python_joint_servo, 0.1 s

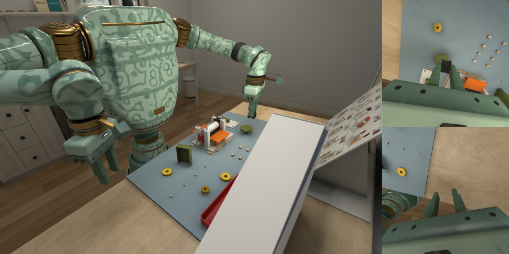R joints 80 75 -83 128 113 -102 54, 366 -327 160, 0 0 -100, 50 -87 0, 31. L joints 66 50 -68 108 108 -115 99, 455 246 121, 1 1 -100, 12 -99 0, 21. Torso joints 328. Base. Camera 739 -423 450, -61 63 -49, 74 67 -7
right.servo_j([1.394, 1.316, -1.446, 2.227, 1.966, -1.789, 0.947])
right.gripper.move(0.031)
left.servo_j([1.153, 0.865, -1.184, 1.886, 1.885, -2.004, 1.727])
left.gripper.move(0.021)
torso.move(0.328)
base.move(0.000, 0.000, 0.000)

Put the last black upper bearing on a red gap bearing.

right.servo_j([1.394, 1.317, -1.446, 2.227, 1.966, -1.788, 0.946])
left.servo_j([1.234, 0.795, -1.261, 1.992, 1.961, -2.066, 1.925])
left.gripper.move(0.000)
